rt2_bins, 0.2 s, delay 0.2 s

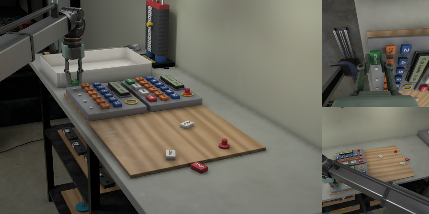R 657 705 82, -1 0 -100, 100 -5 -1, 26. Base. Camera 169 -889 618, 44 82 -36, 89 -46 3

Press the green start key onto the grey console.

0 128 128 122 128 128 128 255 128 128 128
